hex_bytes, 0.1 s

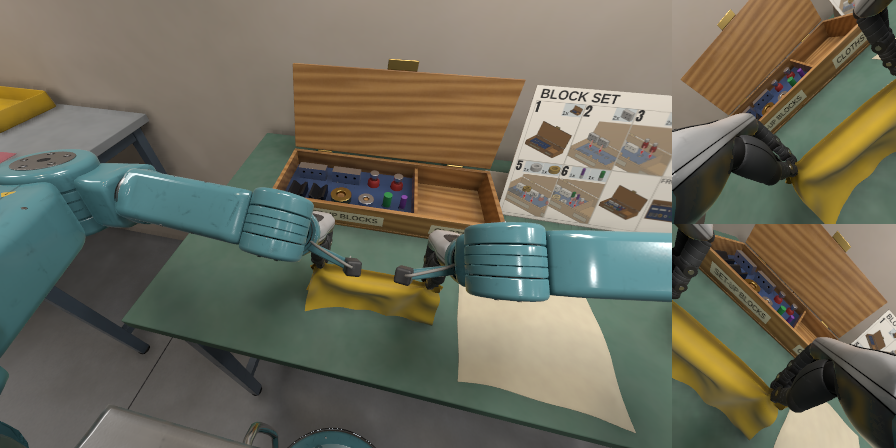R 165 408 239, -1 100 -4, 21 4 98, 0, tips 14 38 124, 22 49 125, 5 49 125. L -28 408 281, -1 100 -3, -20 -3 -98, 0, tips 15 -40 125, 21 -52 126, 3 -47 123. Base. Head 12 48. Camera 493, 0 74 67, 100 0 0

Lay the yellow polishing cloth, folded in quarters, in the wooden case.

7FE82F83A80F7FA805FFF8008008008008008008008008008087C683A7D47ED803FFF800800800800800800800800800800800800800800
